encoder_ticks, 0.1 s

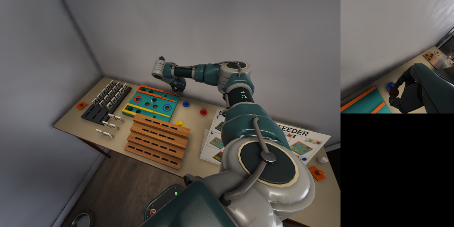R joints 72 52 -87 81 52 -103 148, 557 -408 146, 16 -7 -98, -43 -90 0, 11, tips 15 28 125, 15 62 126, 7 44 65, -10 42 58, -22 41 53. Torso joints 760. Base. Head -35 54. Camera 114 -46 691, 48 -33 -82, -57 -82 0
2871,2644,1053,2965,2645,882,3735,11,15,28,125,15,62,126,7,44,65,-10,42,58,-22,41,53,760,0,0,2048,1655,2668

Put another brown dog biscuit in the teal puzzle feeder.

2877,2546,1058,2851,2628,896,3691,0,16,35,123,16,55,124,7,45,65,-10,42,58,-21,41,53,760,0,0,2048,1657,2668
